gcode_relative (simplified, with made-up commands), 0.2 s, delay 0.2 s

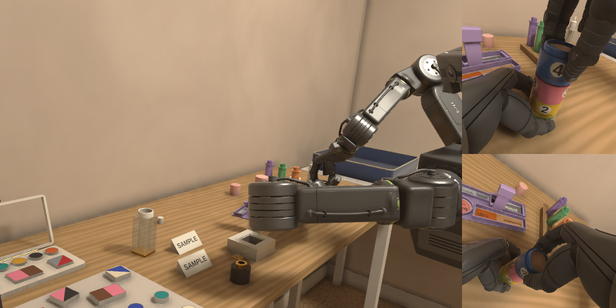R 419 -2 102, -1 0 -100, 96 -30 -1, 35, tips 12 15 104, 20 62 105, 4 62 105, -8 34 49, -18 33 44. L 418 -1 18, -11 -78 -61, -99 14 0, 35, tips 13 -16 104, 20 -62 105, 6 -63 105, -9 -36 47, -18 -35 43. Base. Camera -162 1094 432, 63 -74 -21, -75 -66 10

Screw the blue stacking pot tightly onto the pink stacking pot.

T1 G91 G1 X0.6 Y-1.5 Z-0.9 A-0.2 B0.3 C-16.4 S20.8
T1 M100 (thumb) -2.6 -16.2 4.0
T1 M100 (index) 0.5 7.8 1.0
T1 M100 (middle) -1.0 7.3 2.1
T2 G91 G1 X0.1 Y0.3 Z-0.1 A0.0 B0.0 C0.0 S19.9
